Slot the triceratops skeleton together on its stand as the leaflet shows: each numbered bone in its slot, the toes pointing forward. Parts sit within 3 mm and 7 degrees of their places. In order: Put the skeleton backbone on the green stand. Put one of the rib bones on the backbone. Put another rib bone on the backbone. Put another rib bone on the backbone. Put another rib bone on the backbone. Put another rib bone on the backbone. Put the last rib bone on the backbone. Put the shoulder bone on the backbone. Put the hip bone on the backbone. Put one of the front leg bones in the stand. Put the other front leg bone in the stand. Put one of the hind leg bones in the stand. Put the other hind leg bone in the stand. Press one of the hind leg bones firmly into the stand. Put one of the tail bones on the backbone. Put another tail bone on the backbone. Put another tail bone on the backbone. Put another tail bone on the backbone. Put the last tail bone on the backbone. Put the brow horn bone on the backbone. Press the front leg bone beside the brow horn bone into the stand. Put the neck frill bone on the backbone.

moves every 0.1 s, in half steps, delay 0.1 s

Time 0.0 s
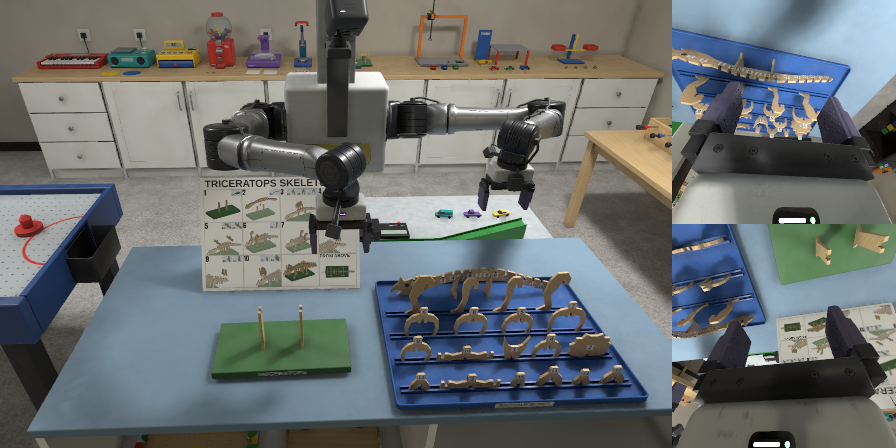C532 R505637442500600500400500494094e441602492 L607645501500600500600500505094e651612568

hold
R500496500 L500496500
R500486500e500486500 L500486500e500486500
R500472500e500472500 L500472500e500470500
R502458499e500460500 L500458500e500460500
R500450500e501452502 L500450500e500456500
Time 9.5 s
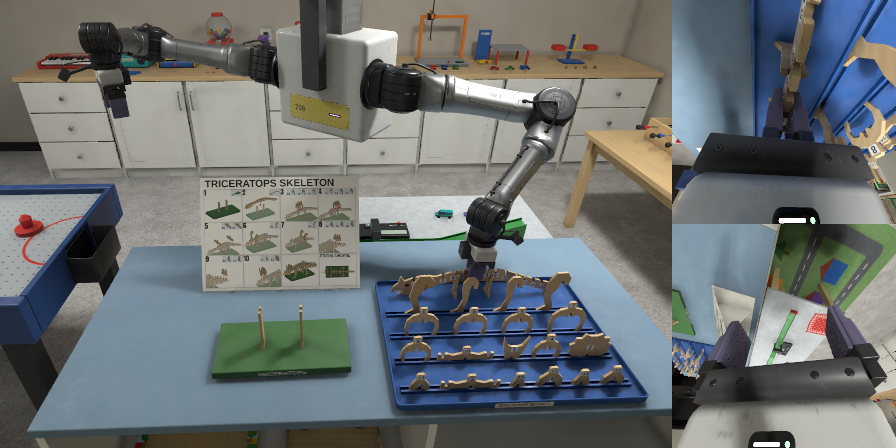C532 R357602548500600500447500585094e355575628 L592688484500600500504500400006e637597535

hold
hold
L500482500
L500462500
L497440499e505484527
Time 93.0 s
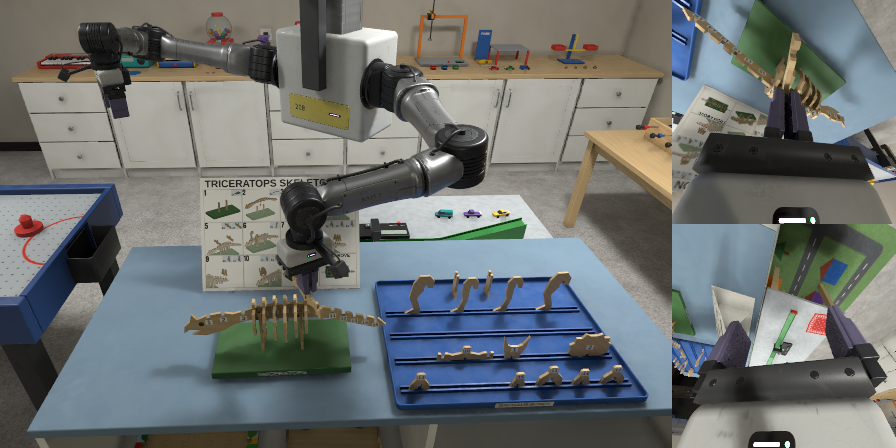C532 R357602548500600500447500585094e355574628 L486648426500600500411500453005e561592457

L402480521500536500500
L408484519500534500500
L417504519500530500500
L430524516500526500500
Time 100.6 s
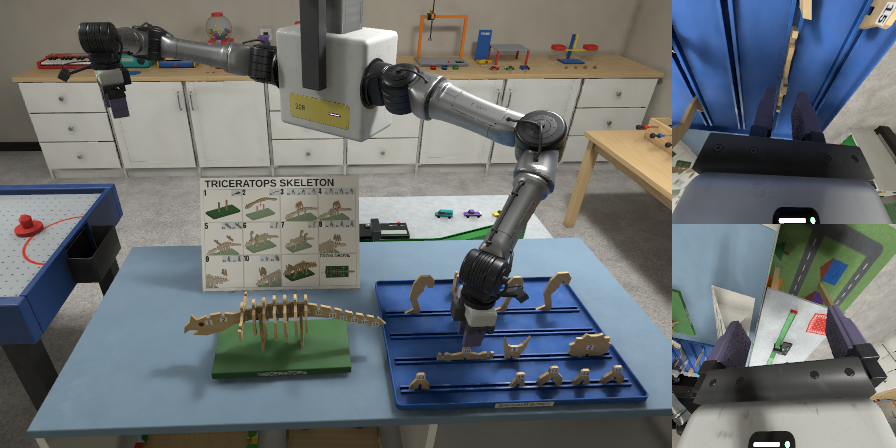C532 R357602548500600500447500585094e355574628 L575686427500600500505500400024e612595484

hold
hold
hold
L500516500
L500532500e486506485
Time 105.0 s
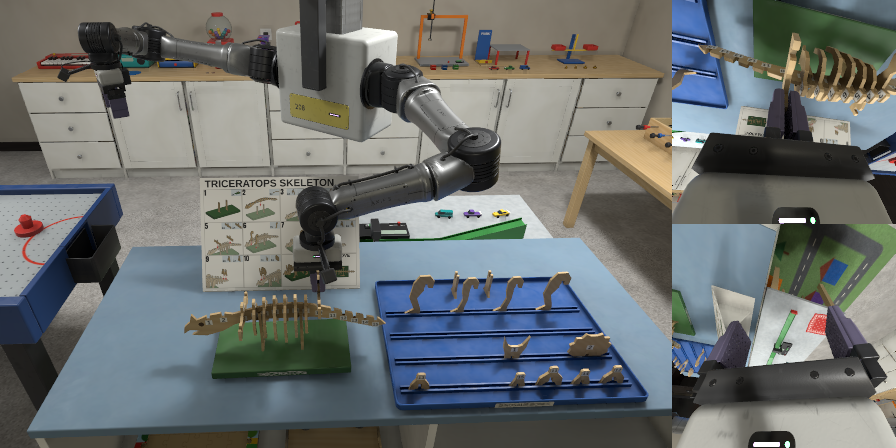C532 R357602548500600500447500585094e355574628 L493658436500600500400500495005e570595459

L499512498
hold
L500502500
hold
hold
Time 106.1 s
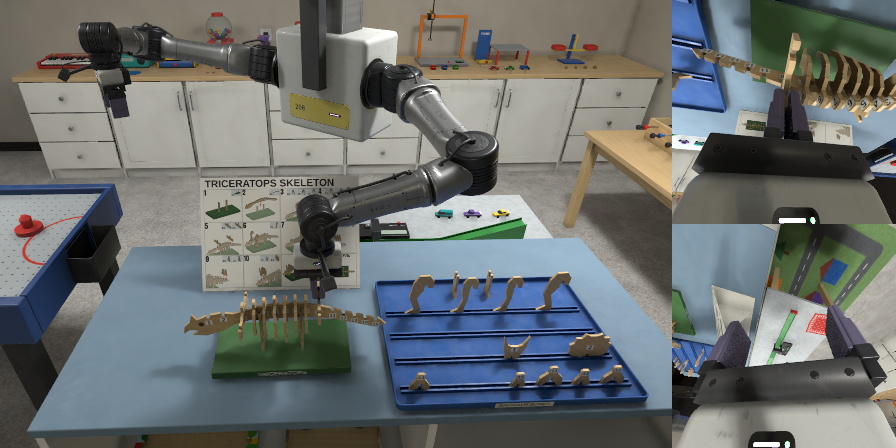C532 R357602548500600500447500585094e355574628 L493662436500600500400500494005e570597459

L500512500
L500512500
L500512500
L500512500
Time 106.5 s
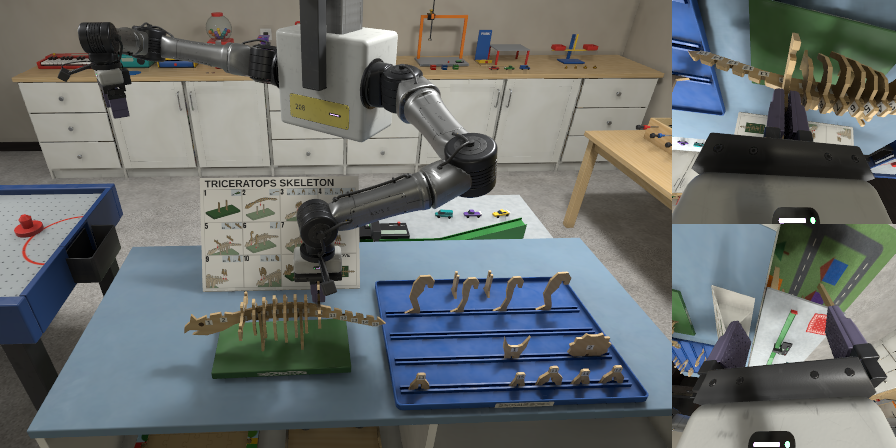C532 R357602548500600500447500585094e355574628 L493664436500600500400500495005e569598459

L500512500
L500512500
L500512500
L500510500
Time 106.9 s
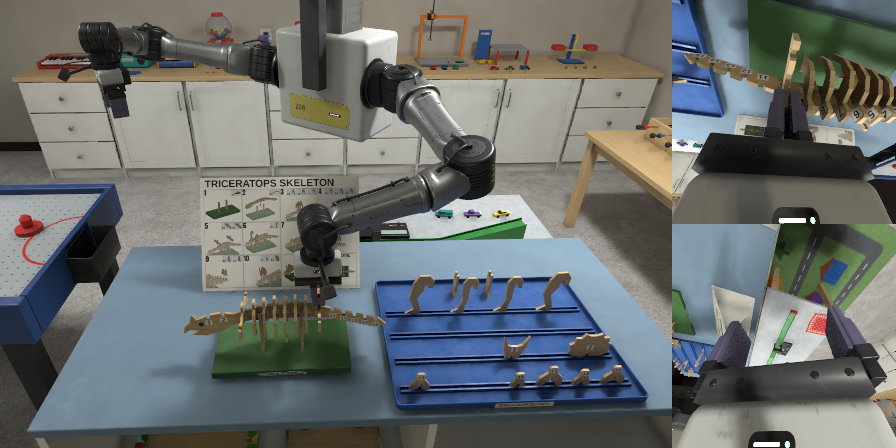C532 R357602548500600500447500585094e355574628 L493667436500600500400500494005e569599459

L500508500
hold
L500502500
hold
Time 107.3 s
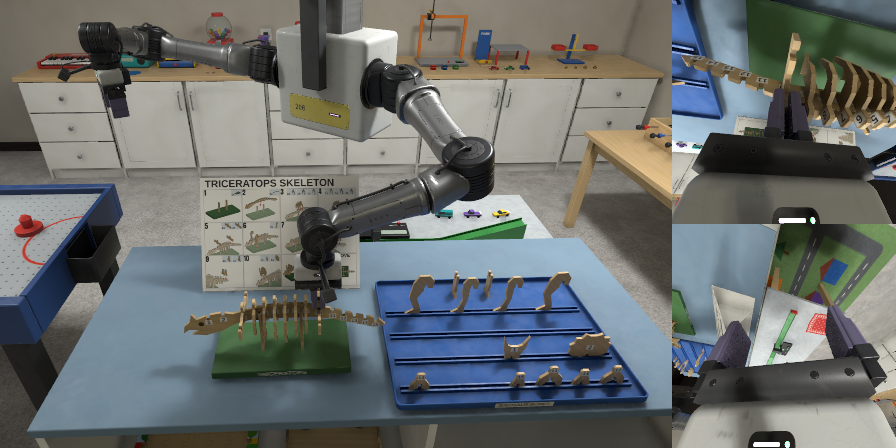C532 R357602548500600500447500585094e355574628 L493669436500600500400500494005e568600459

hold
L500502500500498500510
L500502500500498500508
L500502500500500500500
hold
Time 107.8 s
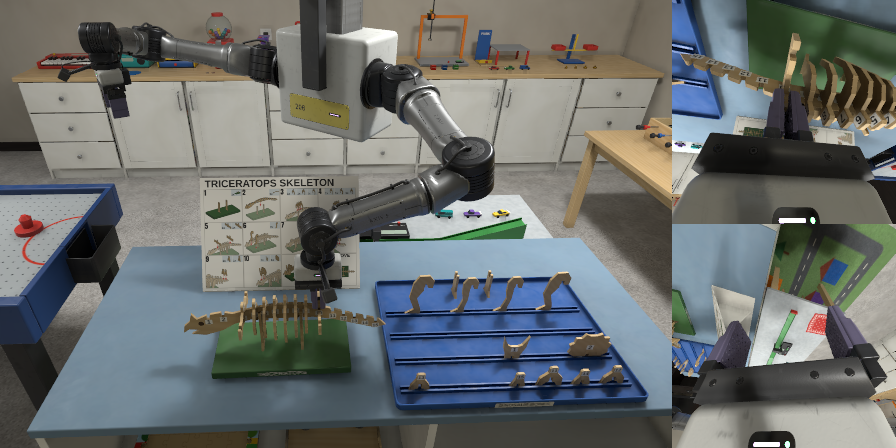C532 R357602548500600500447500585094e355574628 L493669436500600500400500494010e568600459

hold
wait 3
L500482500
L503464501500498500500
L515444505500492500500
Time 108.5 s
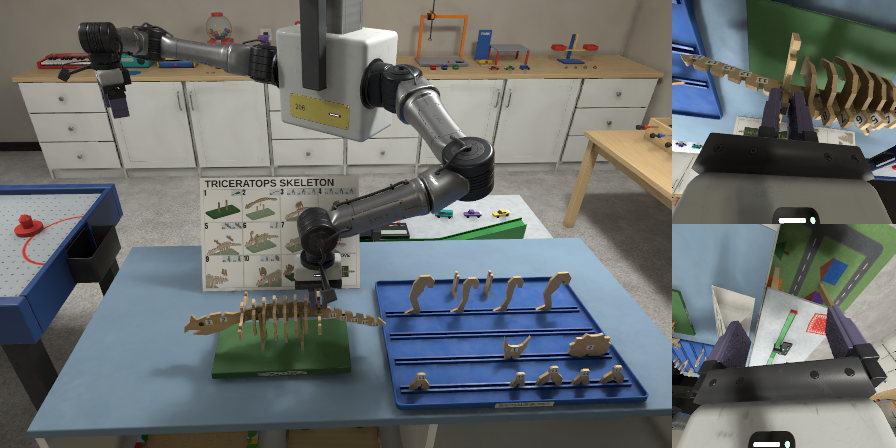C532 R357602548500600500447500585094e355575628 L493668436500600500400500494013e569600459

L532440510500484500511
L562458520500468500500e564476519
L586484529502454499500e583484531
L598502533502448499500e591492540
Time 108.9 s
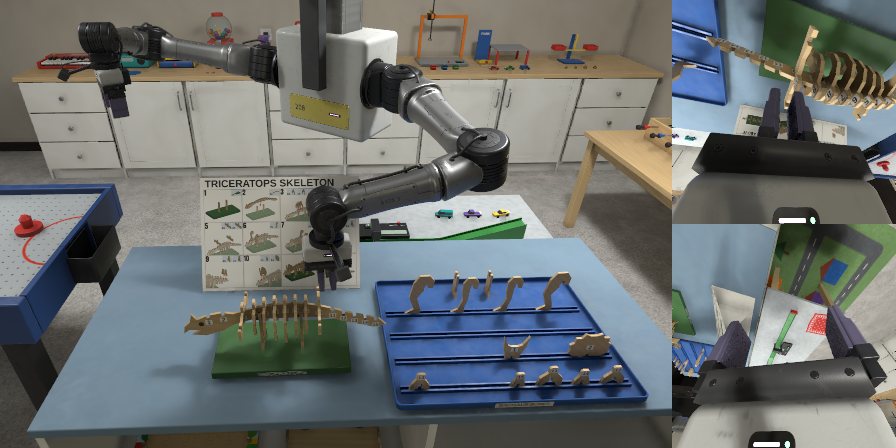C532 R356602548500600500447500585094e355575628 L500657438500600499402500482014e577595461

L599506535500448500500e590490545
L598508533500448500500
L598506533502448499500
L599506535502448499500
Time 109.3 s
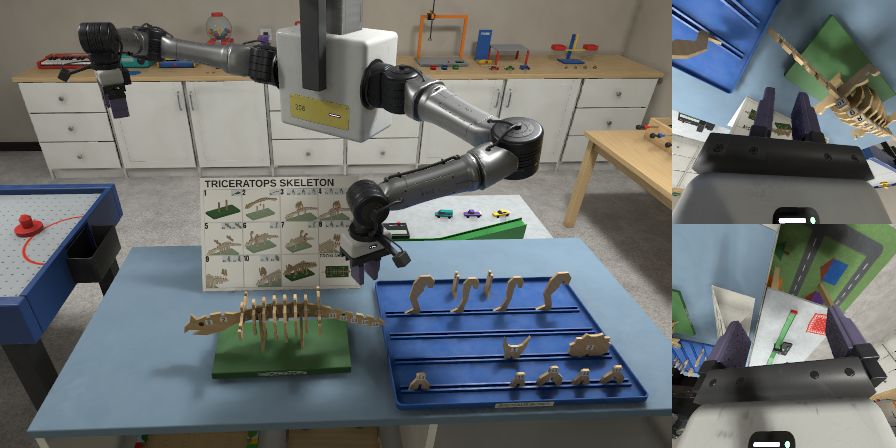C532 R357602548500600500447500585094e355575628 L520658445500600499415500447024e596593471

L599506535500448500500
L598506533500448500500
L600506532500448500500
L598504533500448500500
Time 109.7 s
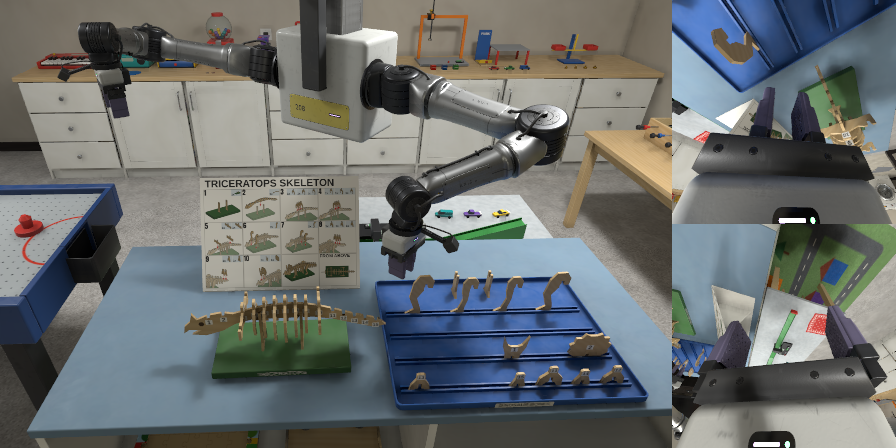C532 R357602548500600500447500585094e355575628 L541659452500600500441500419024e613590484

L599506535502448499500
L599506535502448499500
L598506533500448500500
L590512531500454500500e539486577
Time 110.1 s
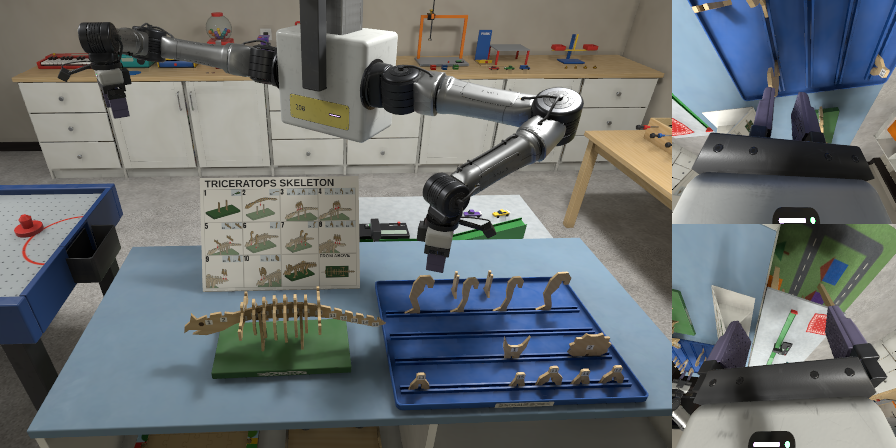C532 R357602548500600500447500585094e355575628 L562660459500600500475500403024e626586501

L575522526500460500500
L547534515500474500500
L526542507500488500500
L508536502500496500500
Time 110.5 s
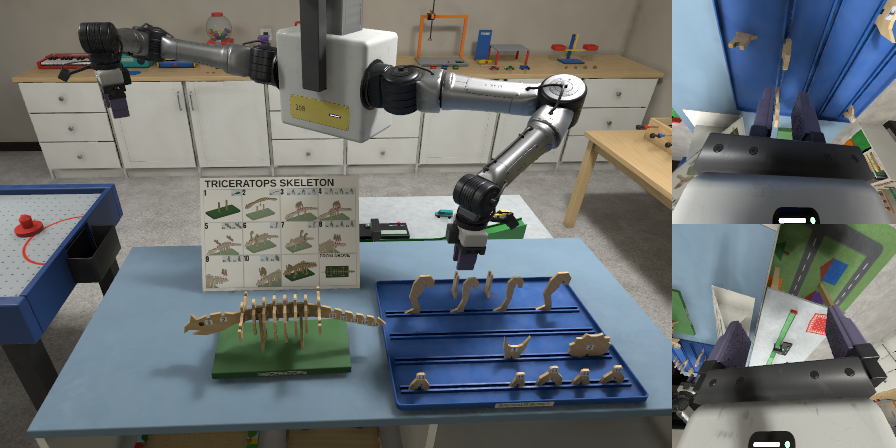C532 R357602549500600500447500585094e355575628 L577664464500600500503500400024e632583514

L503526501
hold
L499504498
hold
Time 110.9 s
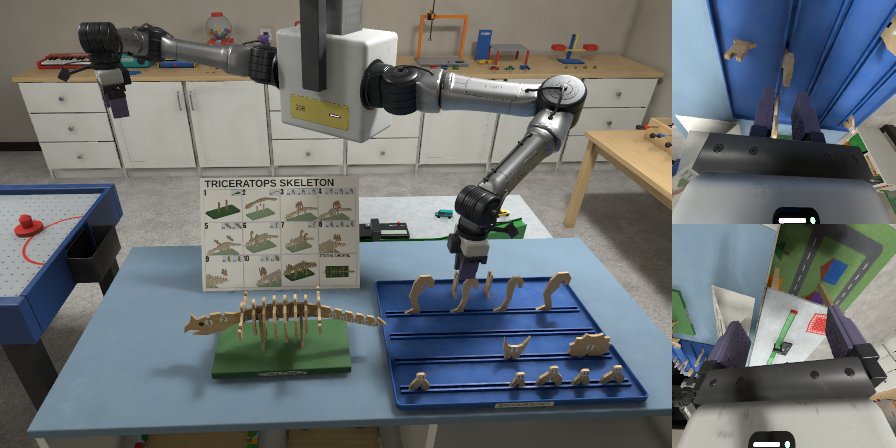C532 R357602548500600500447500585094e355575628 L578670464500600500505500400024e631584512

hold
L500514500
L500528500
L500538500
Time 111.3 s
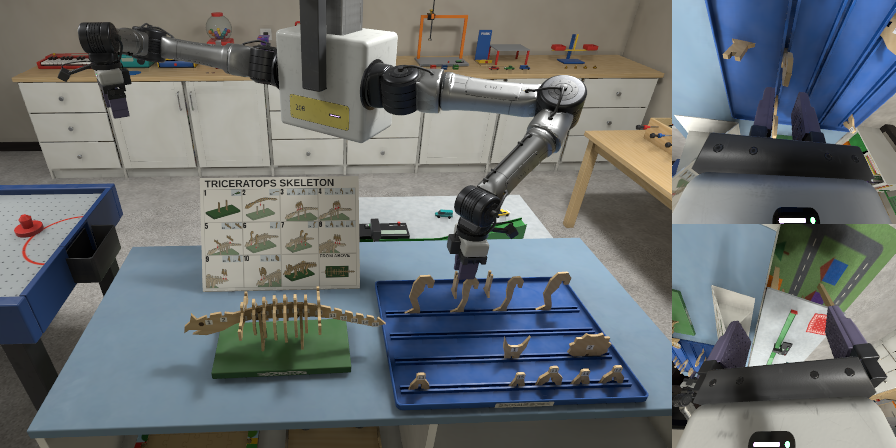C532 R357602548500600500447500585094e355575628 L578671464500600500505500400024e631584512

L501540502
L501532502
L500520500
L500510500
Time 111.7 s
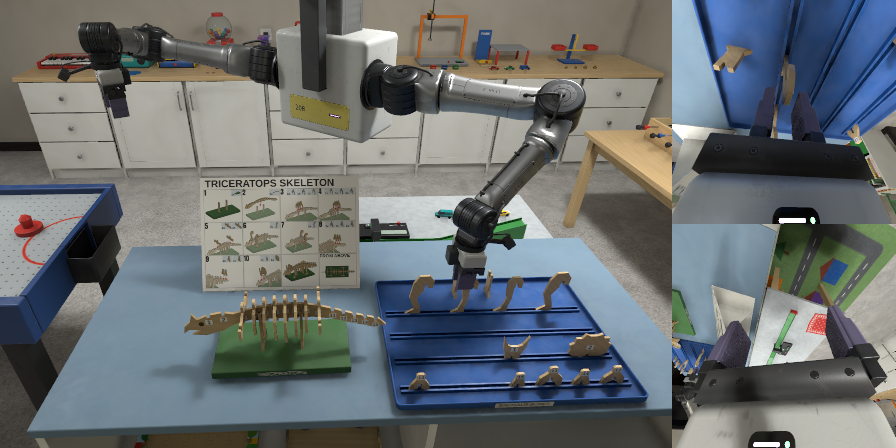C532 R357602548500600500447500585094e355575628 L578679464500600500505500400024e629585508

L500504500
hold
L500498500500500500476
hold
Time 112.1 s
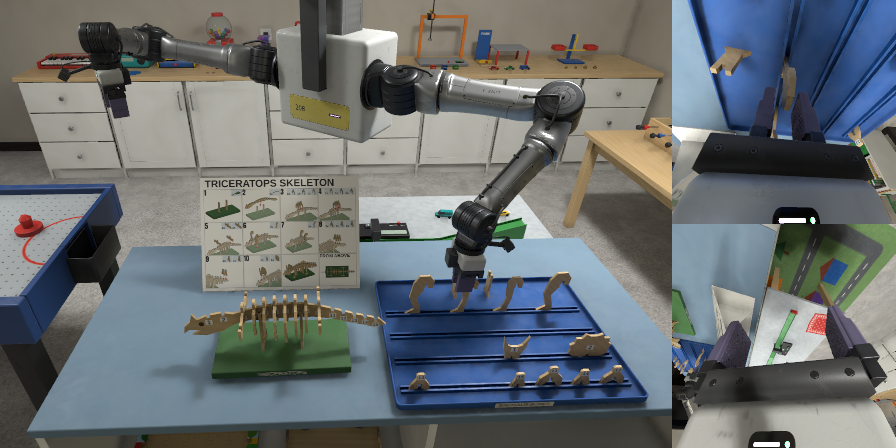C532 R357602548500600500447500585094e355575628 L578680464500600500505500400024e629585507

L500500500
hold
hold
hold
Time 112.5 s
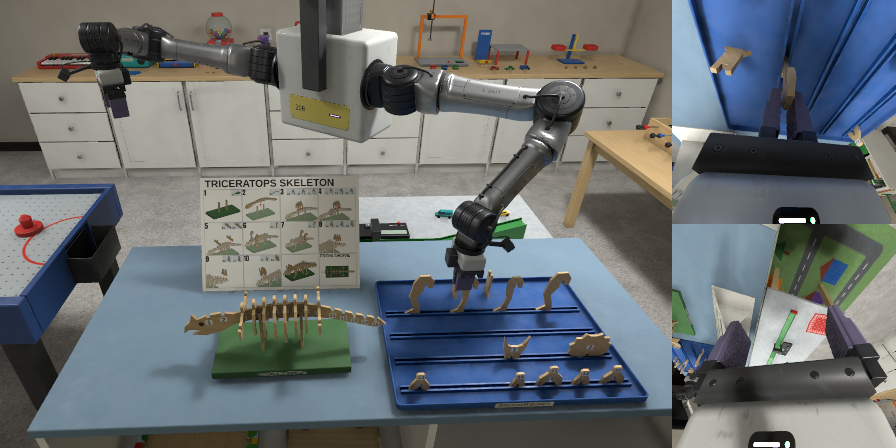C532 R357602548500600500447500585094e355575628 L578680464500600500505500400007e629585507

hold
hold
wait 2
L500482500
L500462500
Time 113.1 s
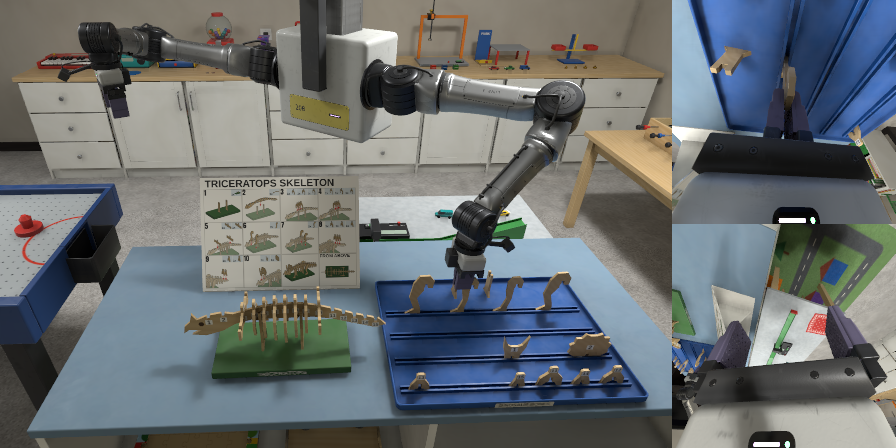C532 R357602548500600500447500585094e355575628 L578680464500600500505500400006e629585507

L497438499e515494531
L490420499e515494535
L479406497e510496527
L468404494e507496515
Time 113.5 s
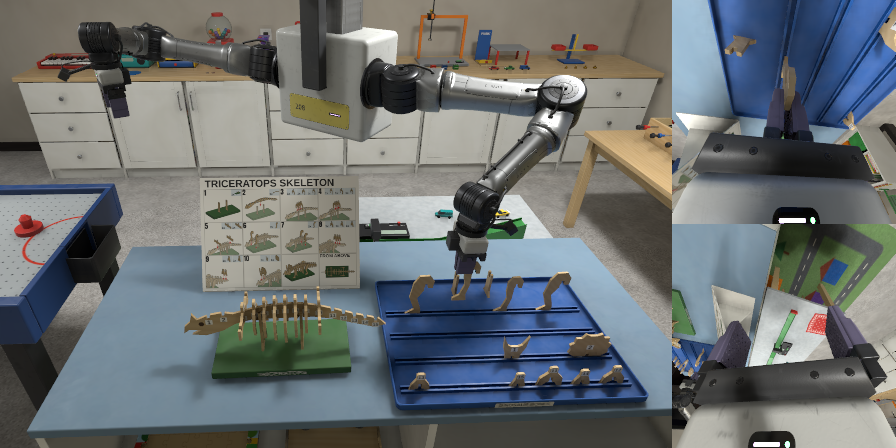C532 R357602548500600500447500585094e355574628 L577666464500600500505500400006e631584513

L451408493e494502490
L435416491e484506467
L420430489e475512445
L411442485
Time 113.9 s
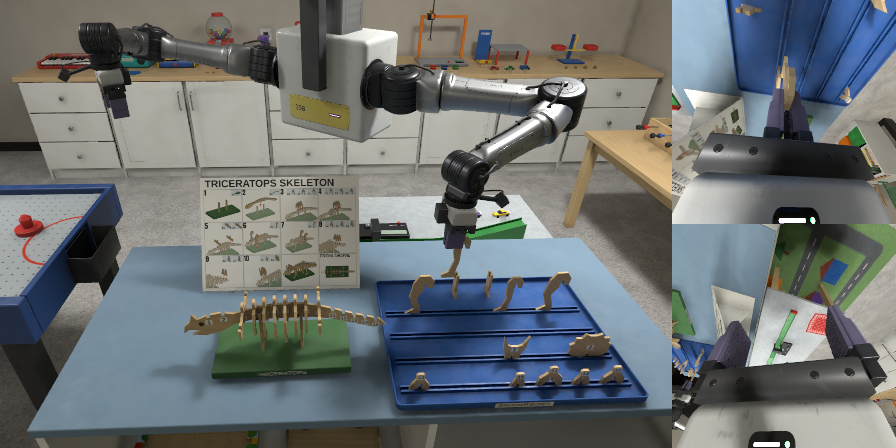C532 R357602548500600500447500585094e355575628 L566647463500600500505500400006e631584512

L401458484
L399470485
L394476486
L393480484
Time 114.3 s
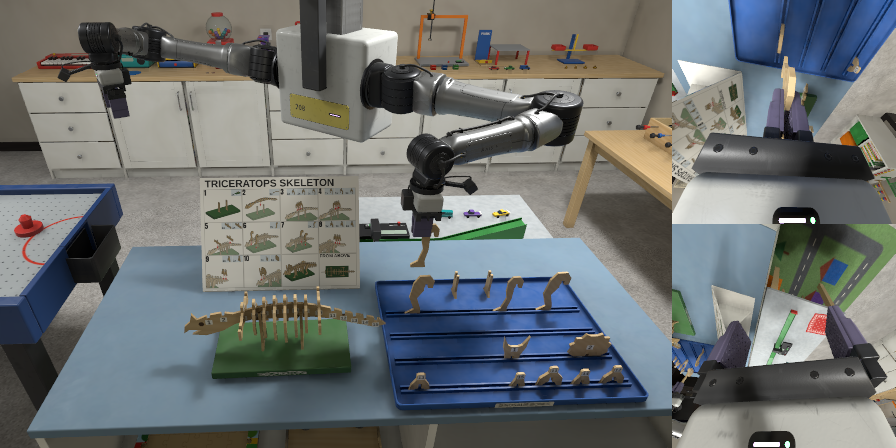C532 R357602548500600500447500585094e355575628 L546639460500600500505500400006e622586496

L393484484500498500500
L396486485
L394484486
L394484486e407496431
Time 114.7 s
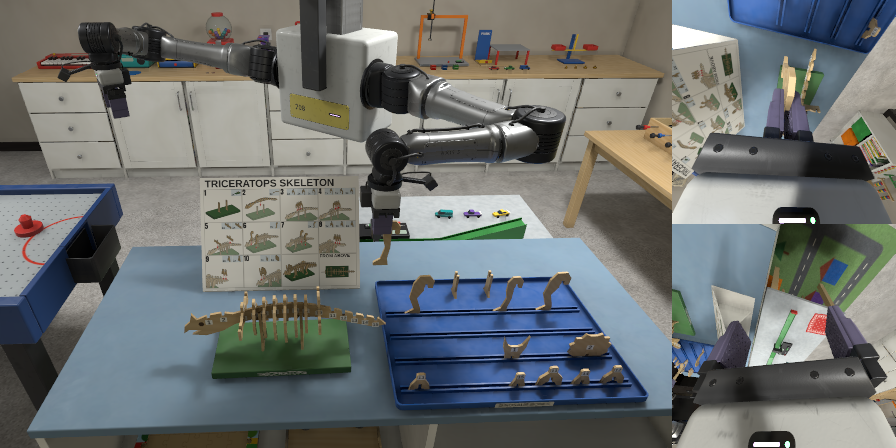C532 R357602548500600500447500585094e355575628 L524635457500600500506500400006e606589478

L393484484
L395482483
L396482485
L394484486
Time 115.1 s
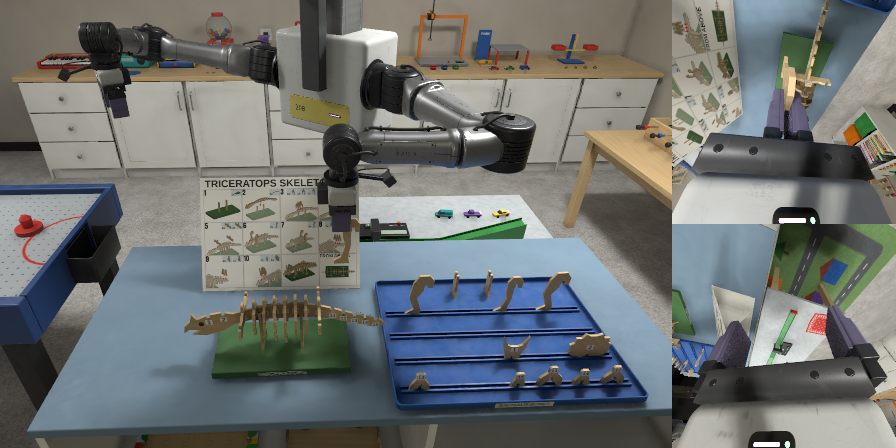C532 R357602548500600500447500585094e355575628 L502632453500600500506500400006e586588465

L394484486
L396486485
L401490484
L404496487
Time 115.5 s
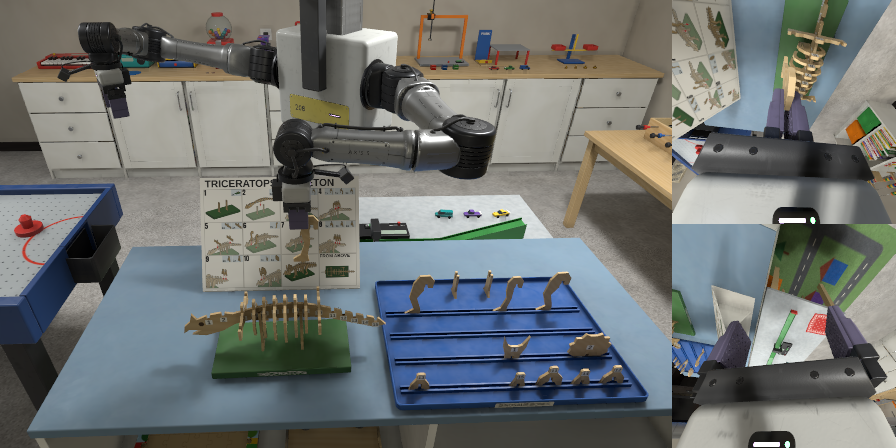C532 R357602548500600500447500585094e355575628 L481629450500600501506501400006e564588457

L407504487498498501500
L410514488e412498496
L414530487
L422542488
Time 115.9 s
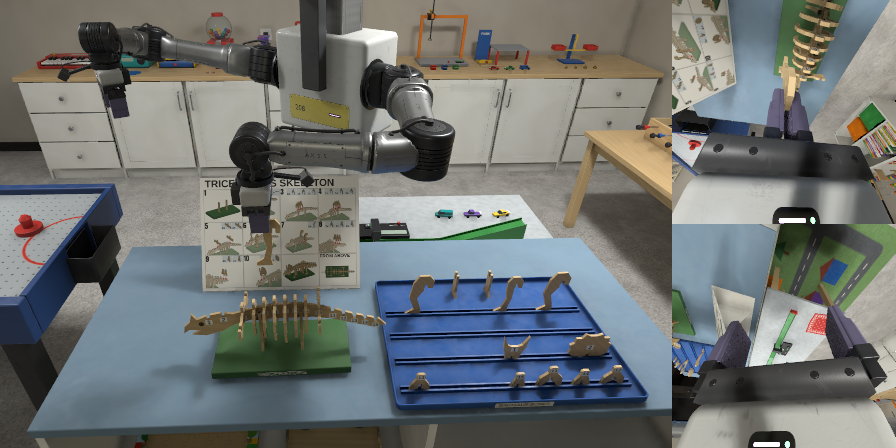C532 R357602548500600500447500585094e355575628 L461630448500600500507500400006e545588455

L434560489
L445570492
L460582492
L471586495
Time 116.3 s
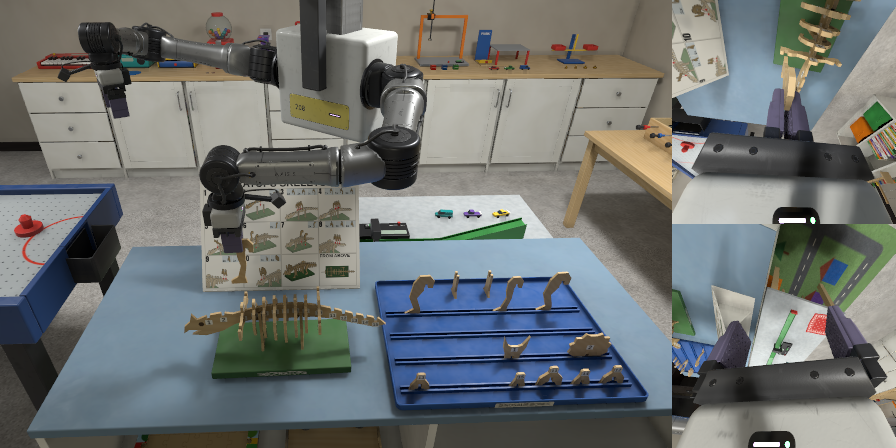C532 R357602548500600500447500585094e355575628 L448642446500600500507500400006e530593456

L485590498
L494586499e488536507
L499574498
L501560497
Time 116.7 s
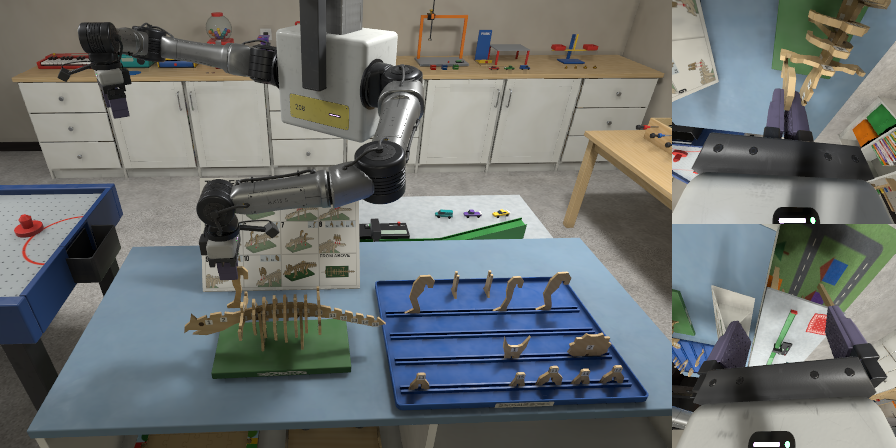C532 R357602548500600500447500585094e355575628 L445660445500600500507500400006e525602459

L502542499
L503526501
L503514501
hold
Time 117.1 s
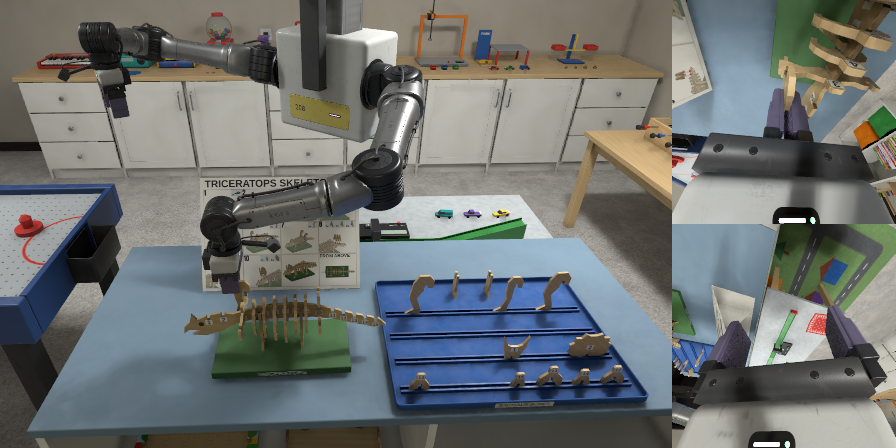C532 R357602548500600500447500585094e355575628 L445668445500600500507500400006e524606460

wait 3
L500502500
L500506500
L503510501
L503512501
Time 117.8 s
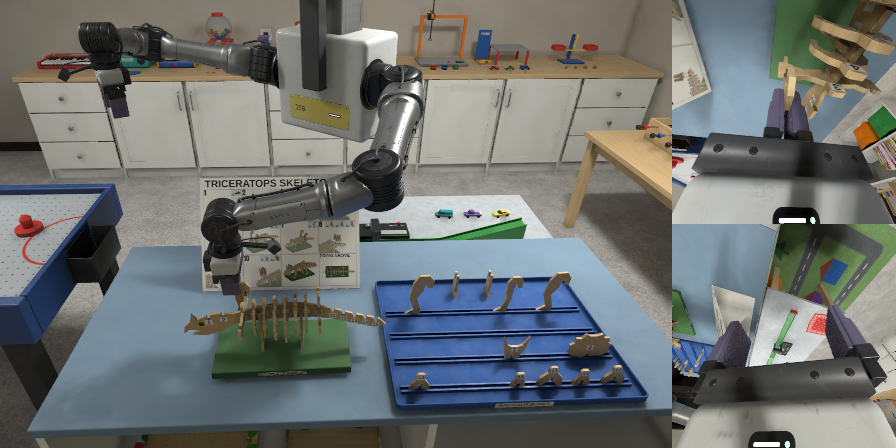C532 R357602548500600500447500585094e355575628 L445669445500600500507500400006e524607460

L500512500
L500512500
L500510500
L500510500
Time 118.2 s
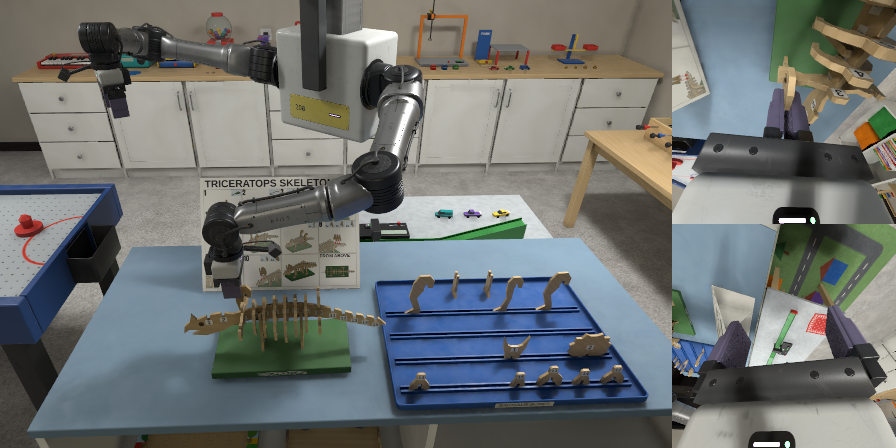C532 R357602548500600500447500585094e355575628 L445671445500600500507500400006e524608460

L500510500
L500512500
L500512500
L500510500
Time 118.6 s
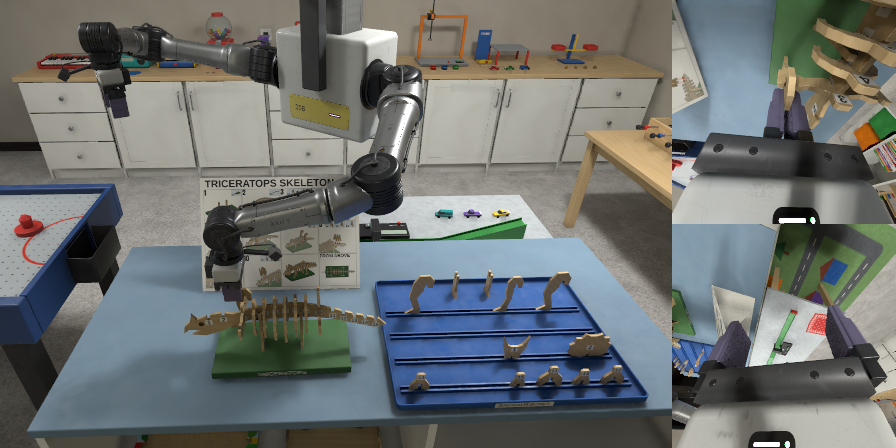C532 R357602548500600500447500585094e355575628 L445674445500600500507500400006e524609460

L500508500
L502506499
L502506499
hold
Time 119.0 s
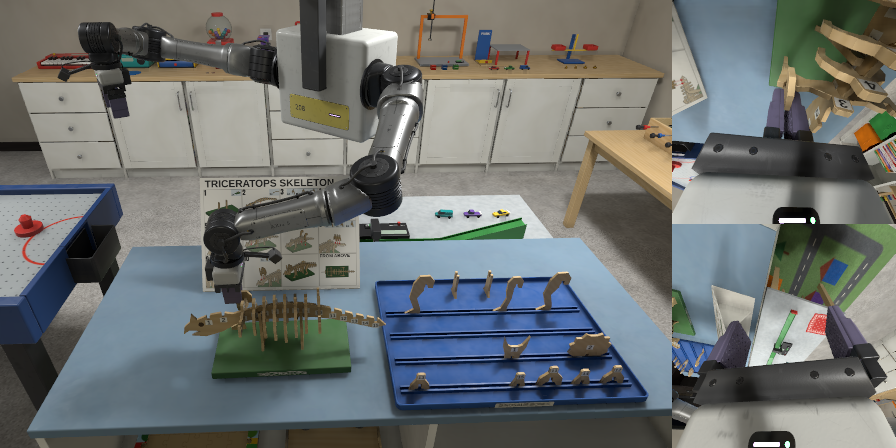C532 R357602548500600500447500585094e355575628 L445675446500600500507500400006e523610461

hold
L500500500
hold
hold
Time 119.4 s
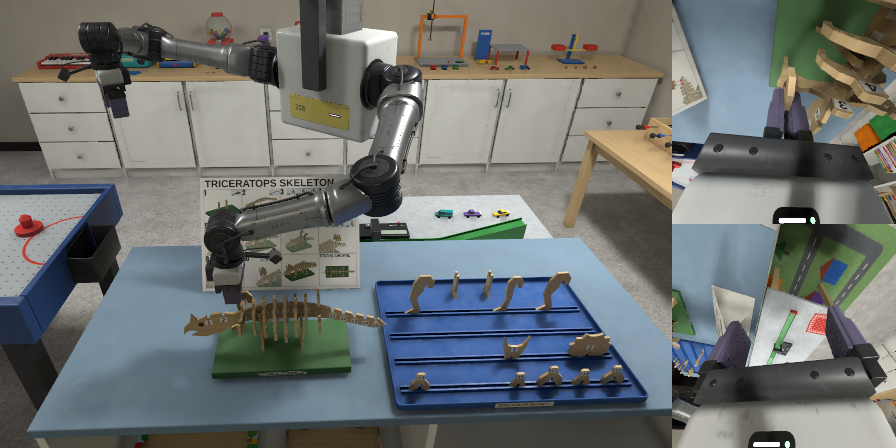C532 R357602548500600500447500585094e355575628 L445676446500600500507500400006e523610461

L500500500
L500500500500500500510
L500500500500500500507
hold
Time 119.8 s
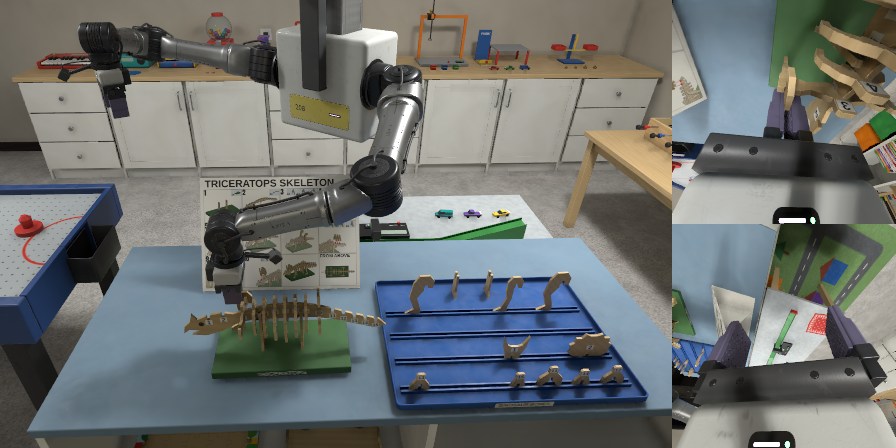C532 R357602548500600500447500585094e355575628 L445676446500600500507500400006e523610461

hold
hold
hold
L500482500
L502464499
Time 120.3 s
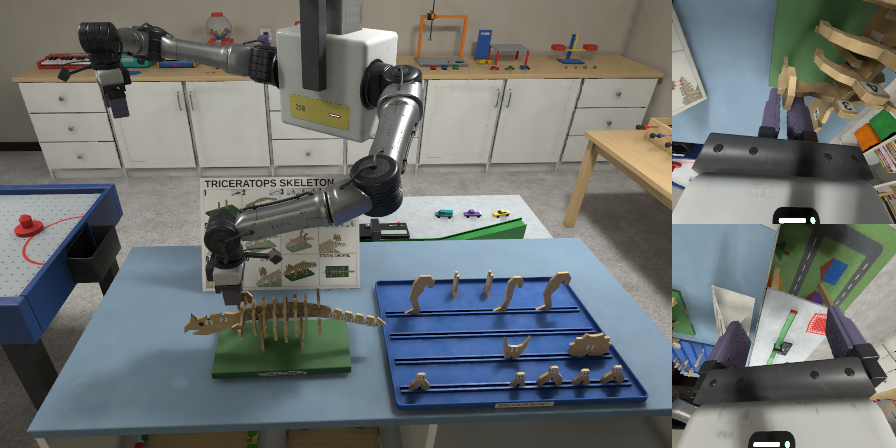C532 R357602548500600500447500585094e355575628 L445676446500600500507500400013e523610461

L516444499
L538438504500500500511
L569456509
L595480512
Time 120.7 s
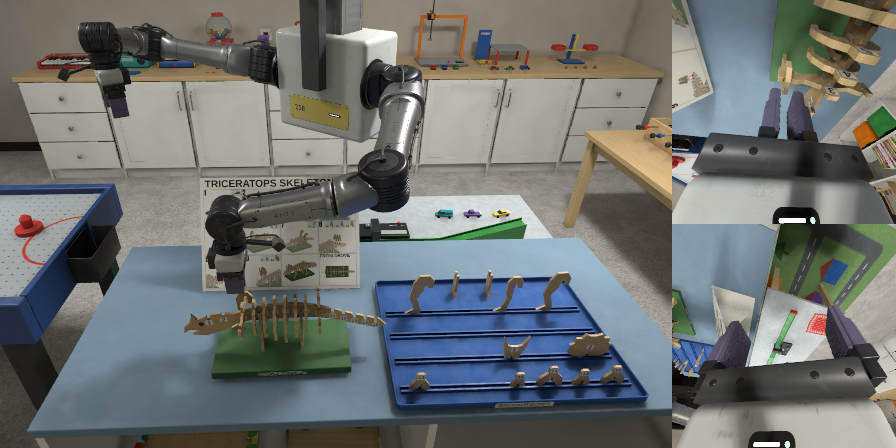C532 R356602548500600500447500585094e355575628 L449666446500600500507500400013e529606459

L608496515e606490493
L608498515e605486498
L607500513
L610500514
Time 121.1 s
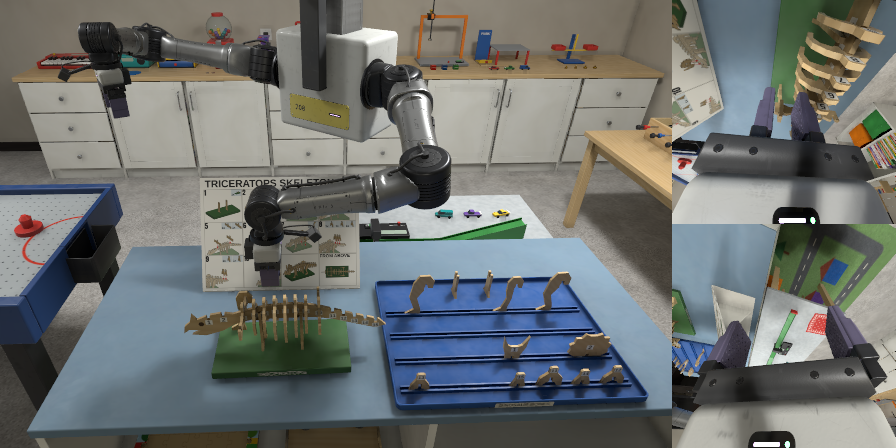C532 R357602548500600500447500585094e355575628 L469663448499600499507499400024e550603457

L611500516
L607500513
L607500513502502499500
L608500515
